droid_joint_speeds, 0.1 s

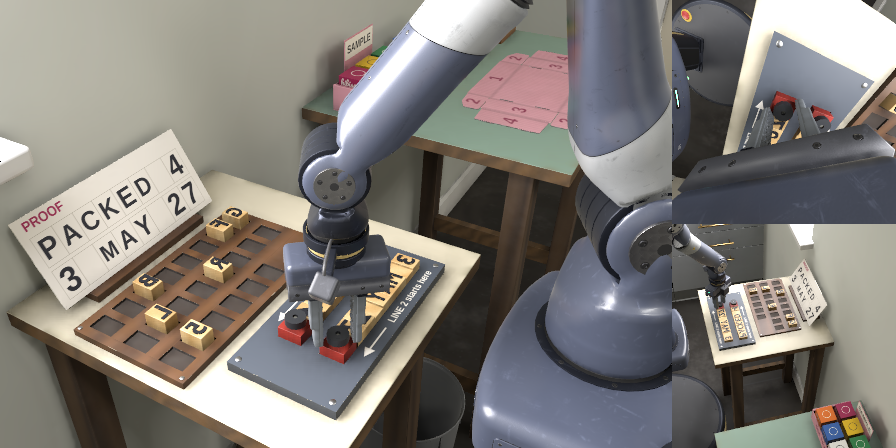R joints -29 26 117 0 37 -101, 337 150 46, 0 0 -100, 77 63 0, 34. Torso joints 459. Base. Camera 37 655 607, 42 -71 -57, -86 -50 -1

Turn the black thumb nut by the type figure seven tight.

[0.00, -0.02, 0.00, 0.01, 0.01, -2.09, 0.69, 0.000, 0.000, 0.000, 0.00]
